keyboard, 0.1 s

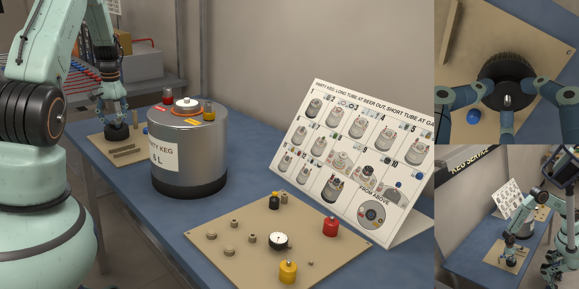R -349 494 1206, 0 100 0, -52 0 86, 36, tips 0 -25 146, 23 13 146, -23 14 146. Base. Camera 556, 0 43 90, 100 -1 0

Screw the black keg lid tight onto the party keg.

> d2 r17 s2 x15
